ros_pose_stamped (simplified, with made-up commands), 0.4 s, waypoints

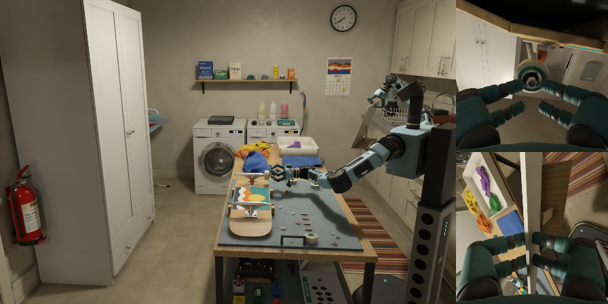R 483 -418 410, 42 13 -90, -86 -27 -44, 0, tips 19 -7 107, 19 6 108, -19 6 108, -19 -7 108. L 594 475 125, 71 70 0, -69 70 -16, 19, tips 19 18 109, 19 -17 109, -19 -17 109, -19 17 109. Base. Camera -633 1809 738, 74 -62 -26, -65 -76 -1
right_pose: {position: {x: 0.4831, y: -0.4179, z: 0.4105}, orientation: {x: -0.785, y: 0.578, z: -0.133, w: 0.180}}
right_gripper: {position: 0.0000}
right_thumb: {thumb_x: 0.0186, thumb_y: -0.0074, thumb_z: 0.1072}
right_index: {index_x: 0.0186, index_y: 0.0055, index_z: 0.1076}
right_middle: {middle_x: -0.0186, middle_y: 0.0057, middle_z: 0.1075}
right_ring: {ring_x: -0.0186, ring_y: -0.0070, ring_z: 0.1080}
left_pose: {position: {x: 0.5942, y: 0.4754, z: 0.1247}, orientation: {x: -0.318, y: 0.631, z: 0.216, w: 0.674}}
left_gripper: {position: 0.0190}
left_thumb: {thumb_x: 0.0186, thumb_y: 0.0180, thumb_z: 0.1095}
left_index: {index_x: 0.0186, index_y: -0.0172, index_z: 0.1092}
left_middle: {middle_x: -0.0186, middle_y: -0.0173, middle_z: 0.1089}
left_ring: {ring_x: -0.0186, ring_y: 0.0172, ring_z: 0.1088}
base: {forward: 0.0000, left: 0.0000, turn_left: 0.000}

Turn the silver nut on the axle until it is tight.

right_pose: {position: {x: 0.4830, y: -0.4179, z: 0.4114}, orientation: {x: -0.785, y: 0.577, z: -0.133, w: 0.180}}
right_thumb: {thumb_x: 0.0186, thumb_y: 0.0016, thumb_z: 0.0991}
right_index: {index_x: 0.0186, index_y: -0.0075, index_z: 0.0984}
right_middle: {middle_x: -0.0186, middle_y: -0.0083, middle_z: 0.0966}
right_ring: {ring_x: -0.0186, ring_y: 0.0091, ring_z: 0.0900}
left_pose: {position: {x: 0.5836, y: 0.4858, z: 0.1129}, orientation: {x: -0.596, y: 0.375, z: -0.163, w: 0.691}}
left_gripper: {position: 0.0192}
left_thumb: {thumb_x: 0.0186, thumb_y: 0.0179, thumb_z: 0.1095}
left_index: {index_x: 0.0186, index_y: -0.0171, index_z: 0.1093}
left_middle: {middle_x: -0.0186, middle_y: -0.0168, middle_z: 0.1090}
left_ring: {ring_x: -0.0186, ring_y: 0.0174, ring_z: 0.1089}
base: {forward: -0.0001, left: 0.0000, turn_left: 0.000}
